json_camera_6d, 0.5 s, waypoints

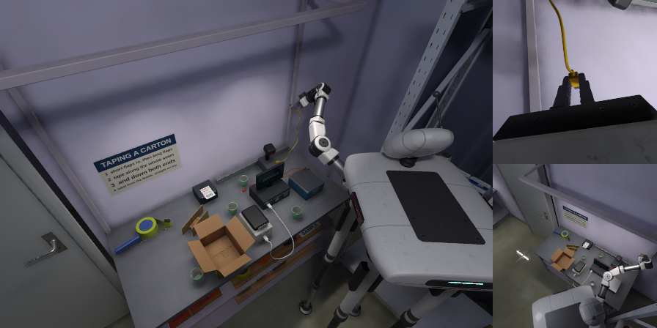R 296 -357 1597, -60 25 76, -55 56 -61, 16. Base. Camera 1253, -1 -74 -68
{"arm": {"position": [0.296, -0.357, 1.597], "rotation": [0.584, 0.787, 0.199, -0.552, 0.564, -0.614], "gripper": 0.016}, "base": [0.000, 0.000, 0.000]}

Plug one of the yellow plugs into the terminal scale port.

{"arm": {"position": [0.427, -0.302, 1.537], "rotation": [0.526, 0.850, -0.023, -0.749, 0.451, -0.486], "gripper": 0.009}, "base": [0.000, 0.000, 0.000]}
